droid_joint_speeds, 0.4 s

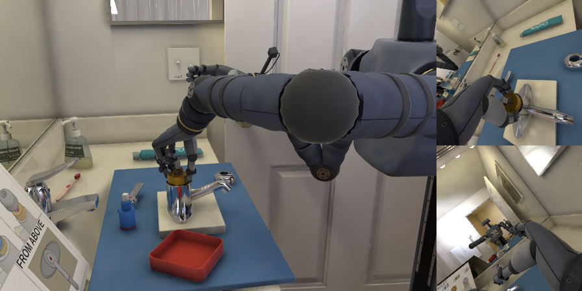R joints 7 14 19 141 43 -53 64, 493 -228 290, 62 78 -5, 75 -58 31, 96, tips 15 -12 123, 21 106 124, 4 106 125, -13 107 122, -28 104 102. L joints 98 33 -100 101 77 -51 33, 559 29 115, -2 0 -100, -74 67 1, 42, tips 17 -21 124, 25 -77 125, 6 -79 125, -10 -41 58, -21 -40 52. Torso joints 621. Base. Camera 493 870 453, -2 -95 -31, -100 3 -1

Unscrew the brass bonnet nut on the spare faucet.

[0.00, 0.00, 0.00, 0.00, 0.00, 0.00, 0.00, 0.00, 0.000, 0.000, 0.000, 0.000, 0.000, 0.000, 0.000, 0.000, 0.000, 0.000, 0.000, 0.000, 0.000, 0.000, 0.000, 0.09, -0.39, -0.07, 0.09, -0.60, -1.06, 2.18, 0.72, -0.003, 0.001, 0.000, 0.000, 0.000, 0.000, 0.003, -0.001, 0.001, 0.000, 0.000, 0.000, -0.001, -0.002, -0.002, 0.000, 0.000, 0.000, 0.000]
